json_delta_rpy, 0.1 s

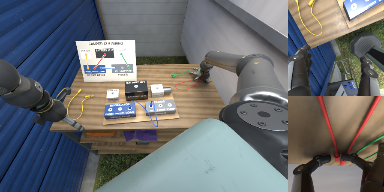R 472 -806 3, 15 -46 -88, 99 10 11, 22, tips 0 -20 127, 23 103 129, 0 20 130, -23 103 129. L 480 131 220, 17 0 -99, -83 -54 -15, 126, tips 0 76 145, 23 -74 147, 0 -74 147, -23 -74 147. Base. Head -31 52. Camera 118 -38 682, 52 -31 -79, -51 -86 0

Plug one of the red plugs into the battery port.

{"right": {"grip": 0.20}}
